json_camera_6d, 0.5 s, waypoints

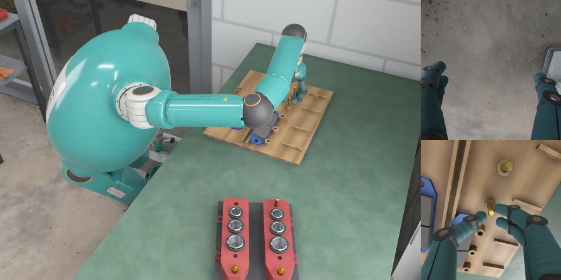R 260 -138 1472, 7 72 70, 100 -1 -9, 12, tips 0 -15 146, 12 14 147, -12 15 146. L -256 94 2249, 0 73 68, 10 68 -73, 126, tips 0 75 145, 12 -74 147, -12 -74 147. Base. Camera 1812, 0 -73 -68
{"right": {"position": [0.260, -0.138, 1.472], "rotation": [0.059, -0.699, 0.713, 0.996, -0.005, -0.088], "gripper": 0.012, "thumb": [0.000, -0.015, 0.146], "index": [0.012, 0.014, 0.147], "middle": [-0.012, 0.015, 0.146]}, "left": {"position": [-0.256, 0.094, 2.249], "rotation": [0.995, -0.066, 0.070, 0.096, 0.679, -0.728], "gripper": 0.126, "thumb": [0.000, 0.075, 0.145], "index": [0.012, -0.074, 0.147], "middle": [-0.012, -0.074, 0.147]}, "base": [0.000, 0.000, 0.000]}

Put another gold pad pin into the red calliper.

{"right": {"position": [0.260, -0.135, 1.474], "rotation": [0.059, -0.705, 0.707, 0.996, -0.011, -0.094], "gripper": 0.001, "thumb": [0.000, -0.011, 0.146], "index": [0.012, 0.010, 0.146], "middle": [-0.012, 0.005, 0.147]}, "left": {"position": [-0.256, 0.093, 2.249], "rotation": [0.995, -0.066, 0.070, 0.096, 0.679, -0.728], "gripper": 0.126, "thumb": [0.000, 0.075, 0.145], "index": [0.012, -0.074, 0.147], "middle": [-0.012, -0.074, 0.147]}, "base": [0.000, 0.000, 0.000]}
